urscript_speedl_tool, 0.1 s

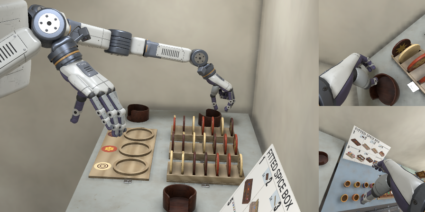R -124 374 937, 0 100 0, 90 0 -44, 96, tips 15 -12 123, 21 106 124, 4 106 125, -13 107 122, -28 104 102. L 264 632 1786, 0 100 0, -99 0 12, 25, tips 15 -27 125, 23 -67 125, 6 -67 125, -10 -40 66, -22 -39 60. Base. Camera 1511, 1 33 94, 100 -2 0

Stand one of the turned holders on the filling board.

speedl(in_tool([0.000, 0.000, 0.000, 0.00, 0.00, 0.00]), a=5) # right
rq_move(0) # right
set_thumb([0.000, 0.000, 0.000]) # right
set_index([0.000, 0.000, 0.000]) # right
set_middle([0.000, 0.000, 0.000]) # right
set_ring([0.000, 0.000, 0.000]) # right
set_little([0.000, 0.000, 0.000]) # right
speedl(in_tool([0.001, -0.009, 0.050, 0.00, 0.00, 0.00]), a=5) # left
rq_move(187) # left
set_thumb([0.000, 0.000, 0.000]) # left
set_index([0.000, 0.000, 0.000]) # left
set_middle([0.000, 0.000, 0.000]) # left
set_ring([0.000, 0.000, 0.000]) # left
set_little([0.000, 0.000, 0.000]) # left
set_base([0.000, 0.000, 0.00])
